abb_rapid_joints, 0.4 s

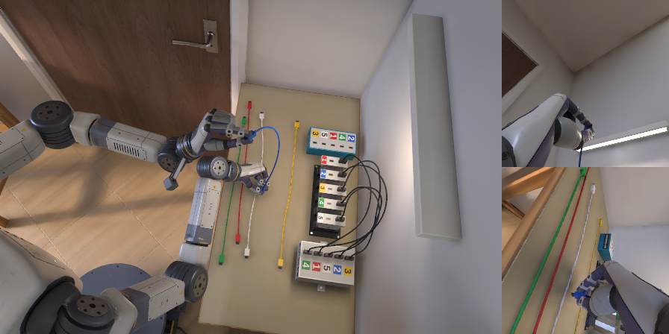R joints 30 14 -22 82 -25 -87 5, 625 -333 836, -15 -67 -73, 99 -13 -8, 3, tips 15 36 125, 24 53 126, 8 55 126, -10 41 57, -22 41 52. L joints 78 -6 -86 72 96 48 -9, 555 -299 1275, 35 -92 18, -15 -25 -96, 0, tips 17 -37 125, 16 -55 126, 7 -45 62, -10 -43 56, -22 -42 51. Torso joints 702. Base. Camera 207 -480 2000, 37 17 -91, 50 -86 4
T_ROB_R: MoveAbsJ [30.3,13.8,-21.9,82.3,-24.7,-86.9,5.1], vmax, fine, tool0;
T_ROB_R: g_MoveTo 3.1;
T_ROB_R: Set_thumb [14.5,36.3,125.1];
T_ROB_R: Set_index [23.8,53.4,126.3];
T_ROB_R: Set_middle [7.9,55.3,126.1];
T_ROB_R: Set_ring [-10.2,41.5,56.9];
T_ROB_R: Set_little [-21.6,40.8,52.0];
T_ROB_L: MoveAbsJ [77.6,-6.4,-85.5,72.2,95.6,47.9,-9.3], vmax, fine, tool0;
T_ROB_L: g_MoveTo 0.0;
T_ROB_L: Set_thumb [17.0,-37.0,124.7];
T_ROB_L: Set_index [16.1,-54.9,125.6];
T_ROB_L: Set_middle [6.5,-45.1,62.5];
T_ROB_L: Set_ring [-10.3,-42.8,55.9];
T_ROB_L: Set_little [-21.9,-41.7,51.1];
Set_torso [702.3];
Set_base [0.0,0.0,0.0];

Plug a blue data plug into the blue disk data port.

T_ROB_R: MoveAbsJ [33.3,14.5,-20.5,85.0,-21.6,-91.3,-0.5], vmax, fine, tool0;
T_ROB_R: g_MoveTo 0.0;
T_ROB_R: Set_thumb [17.7,65.2,113.0];
T_ROB_R: Set_index [20.1,38.0,119.9];
T_ROB_R: Set_middle [5.5,41.9,118.6];
T_ROB_R: Set_ring [-10.5,41.8,56.6];
T_ROB_R: Set_little [-21.6,41.8,51.0];
T_ROB_L: MoveAbsJ [79.0,-3.3,-87.0,74.5,93.1,46.7,-7.9], vmax, fine, tool0;
T_ROB_L: Set_thumb [16.0,-59.0,115.7];
T_ROB_L: Set_index [20.0,-32.7,115.7];
T_ROB_L: Set_middle [6.5,-45.1,63.1];
T_ROB_L: Set_ring [-10.7,-42.3,56.3];
T_ROB_L: Set_little [-21.5,-41.7,51.2];
Set_base [0.0,-0.1,0.0];
